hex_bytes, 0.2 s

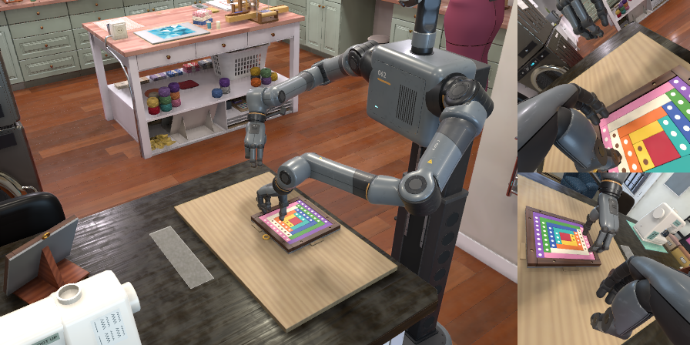R -19 861 1488, 0 100 0, -20 0 -98, 24, tips 17 27 123, 25 67 125, 6 67 124, -13 40 66. L 28 924 1271, 2 100 -3, 67 -4 -74, 51, tips 17 -13 124, 27 -81 125, 6 -81 125, -13 -41 67. Base. Camera 997, -1 52 85, 100 2 0

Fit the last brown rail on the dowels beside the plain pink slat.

800800800800800800C1D8008008008008008008008008008008008007CDA147D281680F68D6EB8008008008008008008007F47FF800800800800800800
